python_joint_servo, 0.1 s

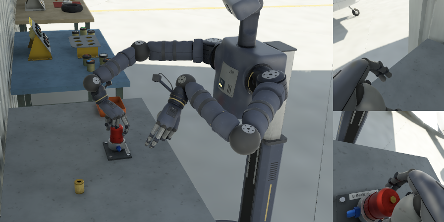R joints 87 31 -101 66 129 -85 -105, 541 -159 103, 1 0 -100, -69 73 0, 64, tips 16 7 125, 24 87 126, 6 86 126, -10 40 61, -22 40 55. L joints 74 45 -69 128 41 -115 134, 518 192 239, 39 -22 -89, -49 -87 0, 64, tips 15 -7 125, 24 -87 126, 6 -86 125, -10 -40 66, -21 -39 60. Torso joints 747. Base. Camera 1007 1441 962, -36 -83 -42, -92 38 4
right.servo_j([1.514, 0.546, -1.767, 1.148, 2.256, -1.479, -1.830])
right.gripper.move(0.064)
right.move_thumb(0.016, 0.007, 0.125)
right.move_index(0.024, 0.087, 0.126)
right.move_middle(0.006, 0.086, 0.126)
right.move_ring(-0.010, 0.040, 0.061)
right.move_little(-0.022, 0.040, 0.055)
left.servo_j([1.299, 0.779, -1.197, 2.233, 0.716, -2.007, 2.340])
left.gripper.move(0.064)
left.move_thumb(0.015, -0.007, 0.125)
left.move_index(0.024, -0.087, 0.126)
left.move_middle(0.006, -0.086, 0.125)
left.move_ring(-0.010, -0.040, 0.066)
left.move_little(-0.021, -0.039, 0.060)
torso.move(0.747)
base.move(0.000, 0.000, 0.000)

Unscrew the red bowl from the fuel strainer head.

right.servo_j([1.534, 0.710, -1.793, 1.369, 2.257, -1.141, -1.417])
right.gripper.move(0.063)
right.move_index(0.023, 0.086, 0.126)
right.move_middle(0.006, 0.085, 0.126)
right.move_ring(-0.010, 0.040, 0.065)
right.move_little(-0.022, 0.040, 0.057)
left.servo_j([1.300, 0.780, -1.197, 2.234, 0.716, -2.007, 2.339])
left.move_thumb(0.015, -0.008, 0.124)
left.move_middle(0.006, -0.087, 0.126)
left.move_ring(-0.010, -0.040, 0.065)
